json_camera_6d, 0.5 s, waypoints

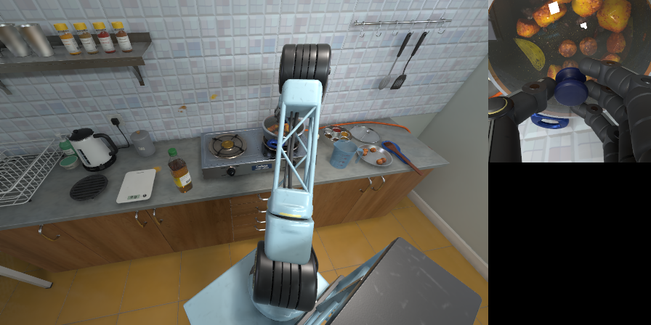R 244 -264 1127, 2 53 85, -98 -14 11, 31, tips 0 -28 175, 30 19 176, 0 27 178, -30 12 178. Base. Head -36 45. Camera 850, 0 -71 -71
{"arm": {"position": [0.244, -0.264, 1.127], "rotation": [-0.174, 0.839, -0.515, -0.985, -0.138, 0.107], "gripper": 0.031, "thumb": [0.000, -0.028, 0.175], "index": [0.030, 0.019, 0.176], "middle": [0.000, 0.027, 0.178], "ring": [-0.030, 0.012, 0.178]}, "base": [0.000, 0.000, 0.000], "head": [-0.636, 0.784]}

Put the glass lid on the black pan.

{"arm": {"position": [0.244, -0.265, 1.125], "rotation": [-0.174, 0.840, -0.514, -0.985, -0.138, 0.107], "gripper": 0.037, "thumb": [0.000, -0.031, 0.175], "index": [0.030, 0.024, 0.176], "middle": [0.000, 0.031, 0.178], "ring": [-0.030, 0.016, 0.177]}, "base": [0.000, 0.000, 0.000], "head": [-0.636, 0.784]}
